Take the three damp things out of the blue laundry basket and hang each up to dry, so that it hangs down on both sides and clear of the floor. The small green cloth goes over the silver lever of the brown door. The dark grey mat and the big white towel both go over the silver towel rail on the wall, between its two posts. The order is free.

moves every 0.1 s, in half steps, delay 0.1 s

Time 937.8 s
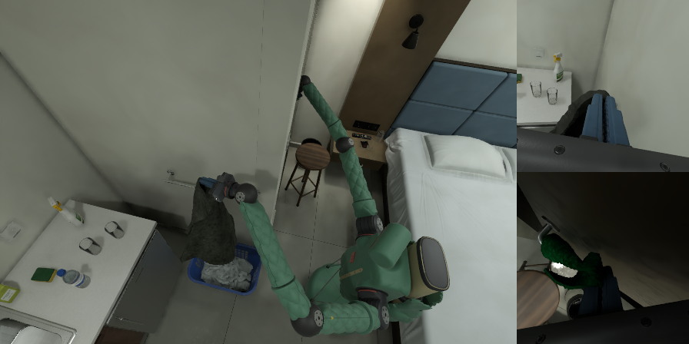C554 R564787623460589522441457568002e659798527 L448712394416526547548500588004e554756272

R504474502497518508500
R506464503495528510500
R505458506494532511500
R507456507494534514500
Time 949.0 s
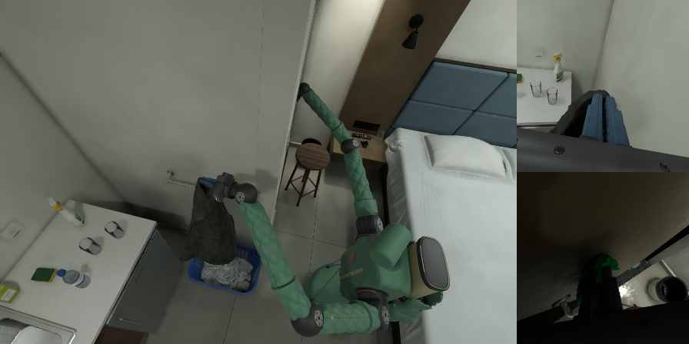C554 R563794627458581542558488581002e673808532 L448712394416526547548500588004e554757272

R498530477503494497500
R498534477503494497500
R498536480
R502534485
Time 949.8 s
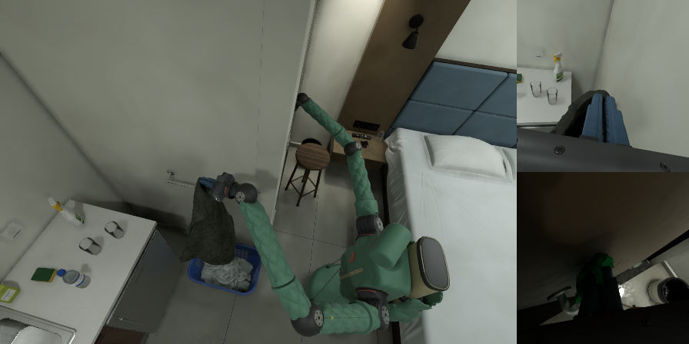C554 R562808621458581542554485583002e681818535 L448712394416526547548500588004e554757272

hold
hold
hold
hold
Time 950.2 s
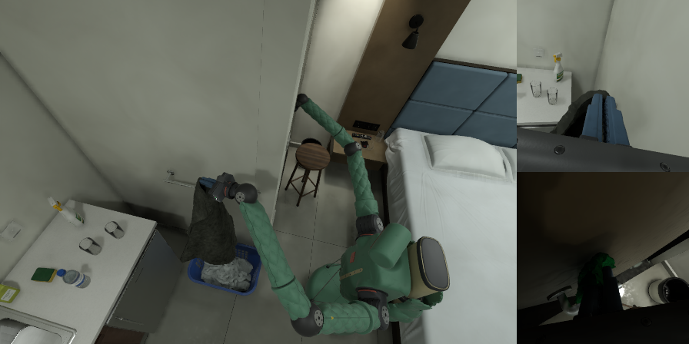C554 R562808621458581542554485583002e681818535 L448712394416526547548500588004e554757272

R501494499
hold
hold
hold
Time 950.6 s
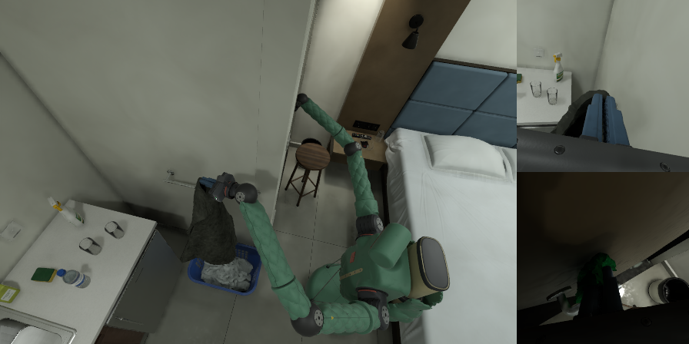C554 R562808622458581542554485583002e681818535 L448712394416526547548500588004e554757272

hold
hold
hold
hold
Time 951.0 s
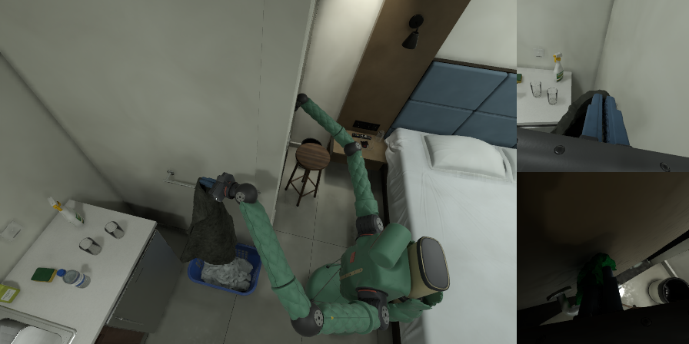C554 R562808621458581542554485583002e681818535 L448712394416526547548500588004e554757272

hold
hold
hold
hold
R516500491501496501500
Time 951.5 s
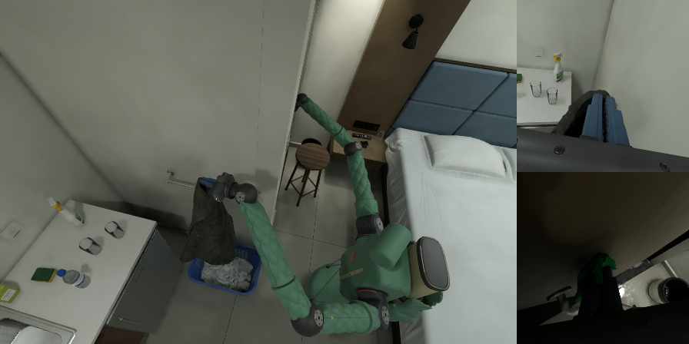C554 R562808621458581542554485583002e681818535 L448712394416526547548500588004e554757272

R530506486501490504500
R546512482500486506500
R552516476501484507500
R553522475503484506500
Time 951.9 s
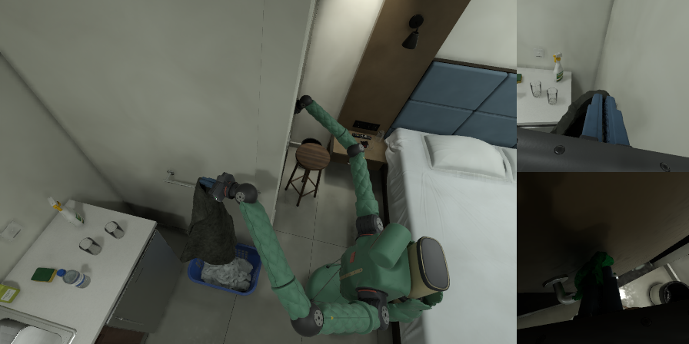C554 R570811618452579539547486587002e692826536 L448712394416526547548500588004e554757272

R552526476501484507500
R546530479501488507500
R546536482501492507500
R540538485503494509500
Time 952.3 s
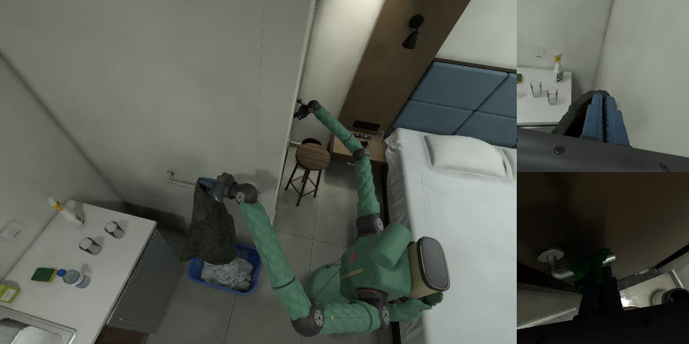C554 R580818614445575536540487591002e705837536 L448712394416526547548500588004e554757272

R537544487501494510500
R532550490500494508500
R524554491501494507500
R514556492501494507500
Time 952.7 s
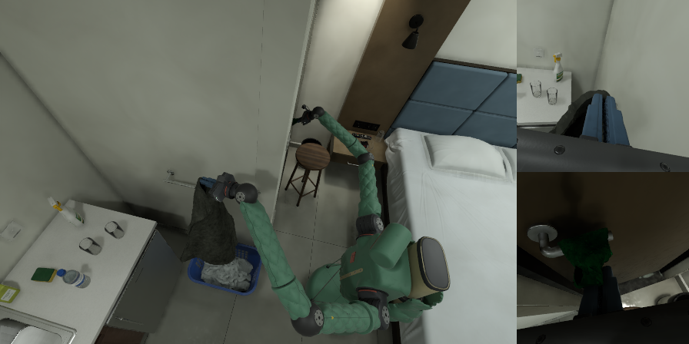C554 R586830612439571534538488592002e717847534 L448712394416526547548500588004e554757272

R509556495501496507500e524532494 Le492506518
R502558496501496507500e519530494
R494556497501496507500
R487556501501496504500
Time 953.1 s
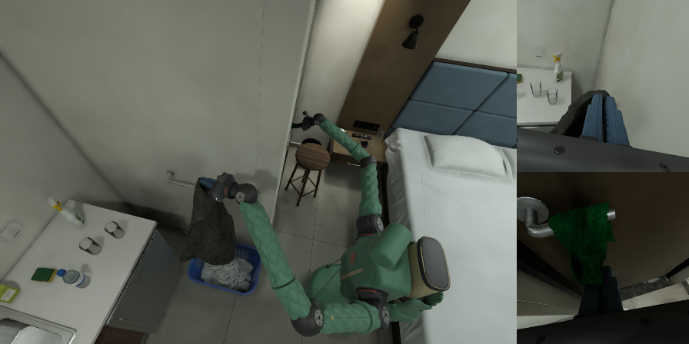C554 R587843612434568533536489593002e723854532 L448712394416526547548500588004e554757273

R479550503
R479542503
R483530502
R492514500
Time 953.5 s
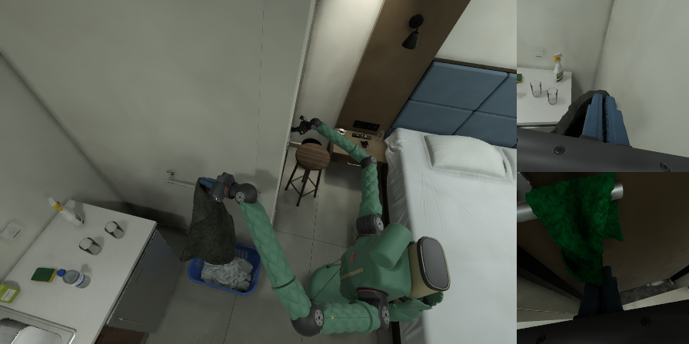C554 R582853613433567533535489593002e723853532 L448712394416526547548500588004e554757272

hold
hold
hold
hold
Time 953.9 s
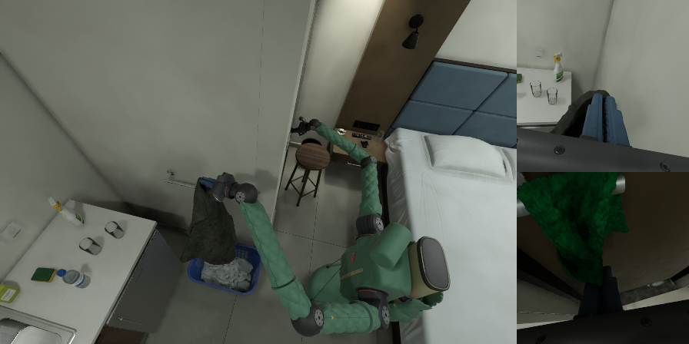C554 R582854614433567533535489593002e723853532 L448712394416526547548500588004e554757272

hold
hold
R499496496
hold
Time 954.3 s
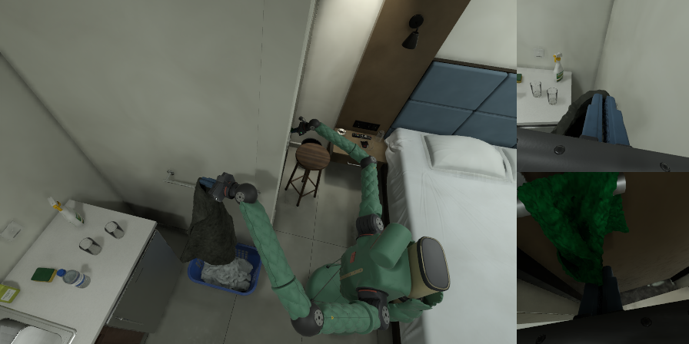C554 R582854613433567533535489593002e722853533 L448712394416526547548500588004e554757272

hold
hold
hold
hold
